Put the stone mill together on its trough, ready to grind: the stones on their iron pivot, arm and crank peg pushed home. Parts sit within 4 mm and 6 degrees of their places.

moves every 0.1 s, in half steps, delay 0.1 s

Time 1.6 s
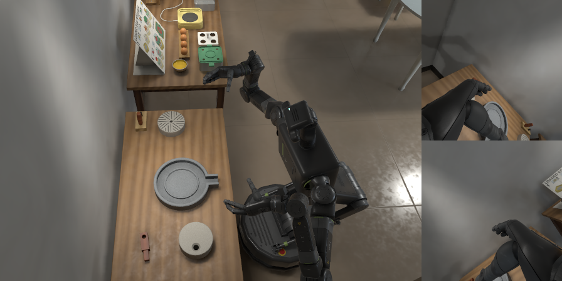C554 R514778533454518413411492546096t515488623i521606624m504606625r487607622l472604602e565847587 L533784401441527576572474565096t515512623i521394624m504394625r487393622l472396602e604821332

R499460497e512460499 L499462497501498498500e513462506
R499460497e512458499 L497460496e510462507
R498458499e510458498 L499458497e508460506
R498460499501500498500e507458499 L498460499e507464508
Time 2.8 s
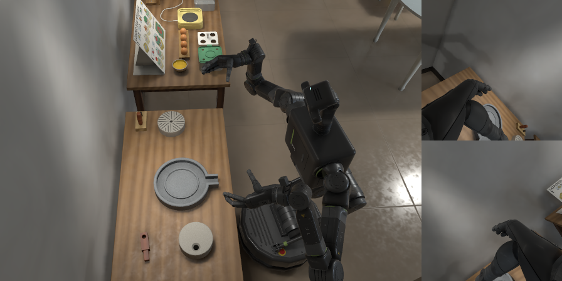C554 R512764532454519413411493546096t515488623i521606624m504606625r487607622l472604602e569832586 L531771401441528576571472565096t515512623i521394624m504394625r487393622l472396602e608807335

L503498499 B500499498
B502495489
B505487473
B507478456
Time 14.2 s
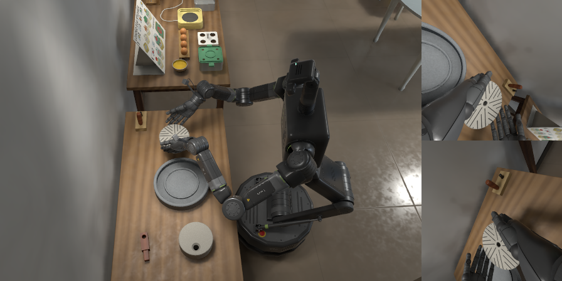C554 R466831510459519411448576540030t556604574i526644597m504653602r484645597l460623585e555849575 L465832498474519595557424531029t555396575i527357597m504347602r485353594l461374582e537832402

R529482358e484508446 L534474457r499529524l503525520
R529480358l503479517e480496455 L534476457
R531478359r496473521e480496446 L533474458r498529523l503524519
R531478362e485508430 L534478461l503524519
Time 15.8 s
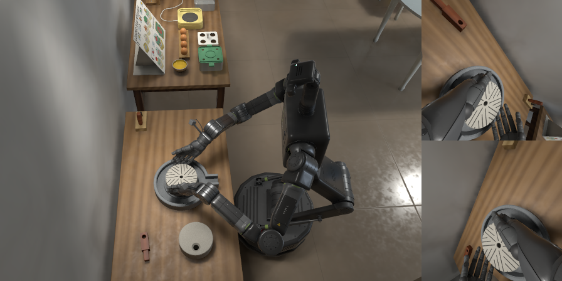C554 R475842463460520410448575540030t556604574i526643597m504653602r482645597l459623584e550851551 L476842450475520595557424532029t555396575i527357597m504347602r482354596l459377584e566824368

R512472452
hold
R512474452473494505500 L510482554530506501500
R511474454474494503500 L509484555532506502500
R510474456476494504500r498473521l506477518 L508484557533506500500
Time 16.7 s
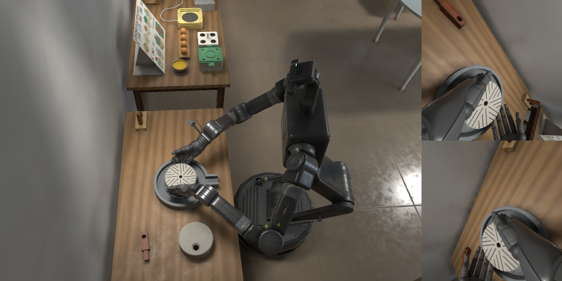C554 R475845463460523411448574543030t556604574i526643597m504653602r483645597l460624584e550851550 L475844451475517595557423529029t555396575i527357597m504347602r483354596l460377585e567826369

R512494452 L511498554r499529522
R511490454r496474521 L511494554
R511490454r496473521 L511492556r498529522
R513490455l504477518 L509492555
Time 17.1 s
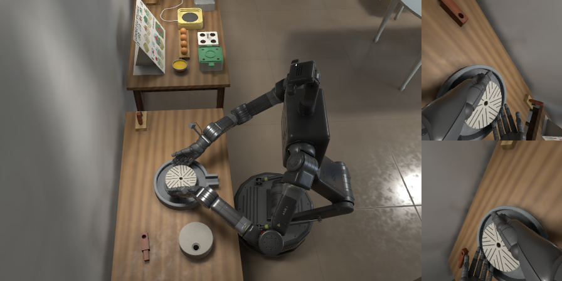C554 R475848463460523411448574543030t556604574i526643597m504653602r483645597l460624584e551852550 L475848451474517595557423529029t555396575i527357597m504347602r483354596l460377585e568827369

R513488455 L510490554r498529522
R512484452 L510490554
hold
Lr497528521
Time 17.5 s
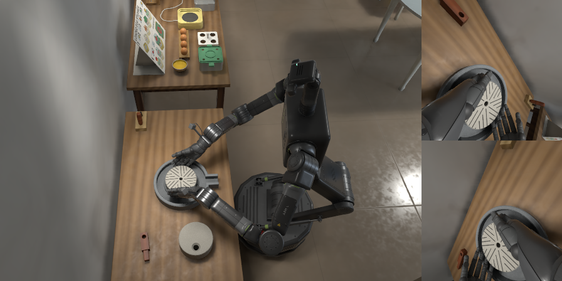C554 R475849463460524411448573543030t556604574i526643597m504653602r483645597l461623584e552853550 L475849451474517595557424529029t555396575i527357597m504347602r484355597l461377586e568828369

hold
Rr495473521 Lr496527521l504522516
R509482464477492502500l503477518e504506491 L505486545524508501500
R505484480484492501500e497498501 L499488529515508501500l504521516
R501484489488494501500r495474519 L497490521510506503500r496525519
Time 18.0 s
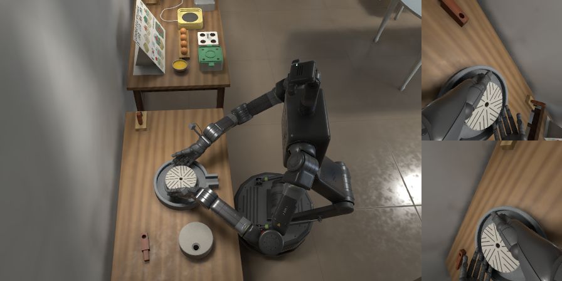C554 R475850464461526412448573545030t556604574i526643597m504653602r482641602l459619589e550851552 L474850450475519595557424531029t555396575i527357597m504347602r482359602l460382590e567827369

R500484496490496502500r497475517l504481513 L496490513507506503500r497523516
R503480504490496502500l505483511 L498484504510504503500r498518512l506512509
R506472516r499481512l505486508 L498478490r499515510l506508506
R508460515r499486508l504492505 L502462487511502501500r499510507l505504503
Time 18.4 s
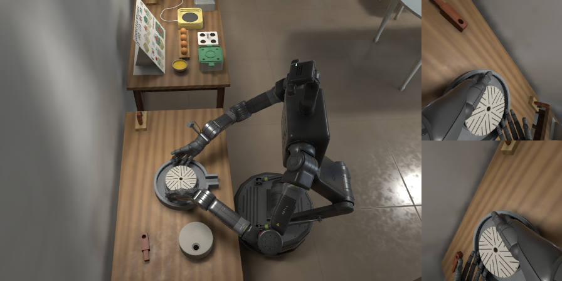C554 R474848468462528412447572545030t556604574i526643597m504653602r478628612l461605599e550850555 L473849447476520595559425531029t555396575i527357597m504347602r478369610l463392598e567826369

R510448512488500501500r500492505l504498501 L505446489506502501500r500506504l503501500
R509434509488500501500r500496502l501509495e486484506 L508430488502502501500r500505503l500493495
R510424512r504506496l498516489 L508420484r500499499l496486489
R509424518495500502500r504517488l497514489 L509422486498500499500r504487490l495487489e500464487
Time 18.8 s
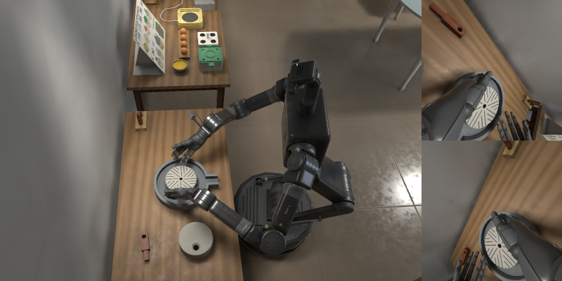C554 R476836470462522410447574541030t556603574i526643597m504653602r479624614l464611596e547847556 L474836443477519595559425529029t555396575i527357597m504347602r478375614l464386594e568822367

R510432516496500500500r504516489l497508493 L508428488497500501500r504482485l496492492
R508456511r502510492l498506494 L508452493r503486488l498496496
R505480504r500508492 L505478498r501493493
Rl499503497
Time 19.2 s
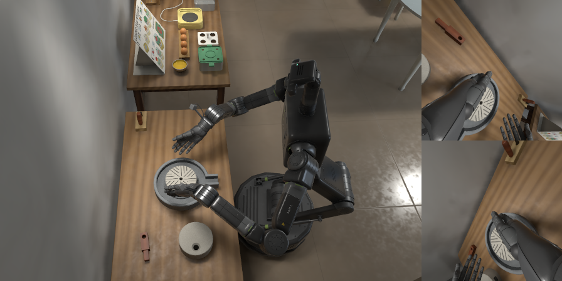C554 R477826472462521410447575539030t556604574i526643597m504653602r483642601l460622586e545844556 L475826441477520595559425530029t555396574i527357597m504347602r482356598l460377585e567817365

Ll500499498
L501498503
hold
Ll500499499
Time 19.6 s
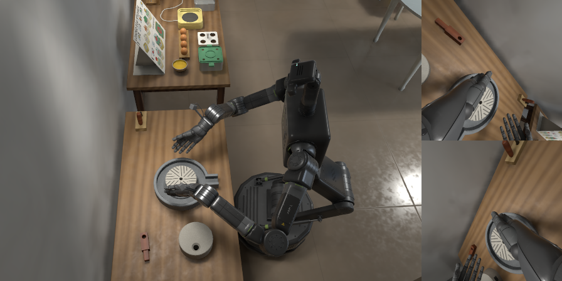C554 R477826472462521410447575539030t556604574i526643597m504653602r482645598l460623585e545844557 L475826441477520595559425530029t555396574i527357597m504347602r482355598l461378586e567817365

R502496505 L502498505
hold
R503498504 Ll499499498
R504498502
L504496502
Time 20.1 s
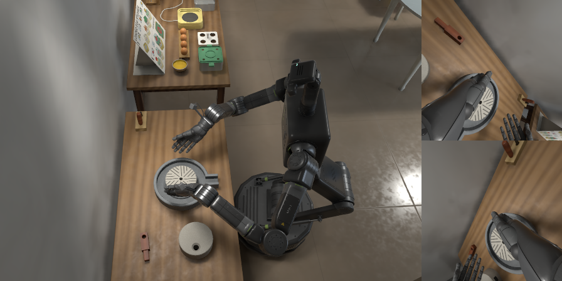C554 R477826472462521410447575539030t556604574i526643597m504653602r482645598l460623585e545844557 L475827442477520595559425530029t555396574i527357597m504347602r482355598l460377586e567817365

Re503508490 L504498502l500499499
R502510501e522548446 L501510503e497530507
R502524501e541584398 L501524503l500498498e492560512
R500530500e549588375 L502530501l500498498e491570514
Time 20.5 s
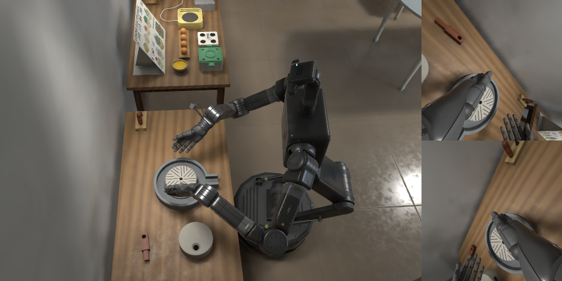C554 R477828473463521410447575539030t556604574i527643597m504653602r482645598l460623585e550854547 L475828442477520595559425530029t555396574i527357597m504347602r482355598l460377585e567823367

R501516503e550560373 L502516501e494558513
Re541524402 L504498502e495532511
hold
Ll500501501
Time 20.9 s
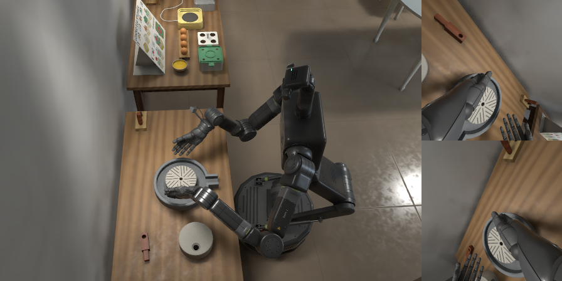C554 R477831472463521409446575539030t556604574i527643597m504653602r482645597l460623585e557861527 L475831442477520595559425530029t555396574i527357597m504347602r482355598l460376584e566831368

hold
Ll500501501
Rt502499501i500499502m500499500
Rt517484510i497492509m499482514r500494505l500499501
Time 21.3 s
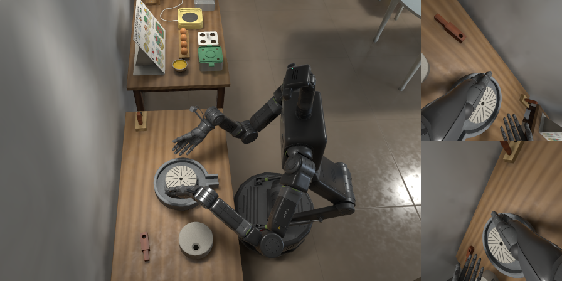C554 R477832473463521410447575539030t556604574i527643597m504653602r482645597l460623585e557861527 L475832442477520595559425530029t555396574i527357597m504347602r482355598l460377585e566831369

Rt521456528i492483516m499435522r502461522l502482513
Rt501428543i490469522m501402493r505414509l510441516
Rt460413539i492476515m503418456r507408466l517422487
Rt442428521i497481510m499462453r506443447l514442460
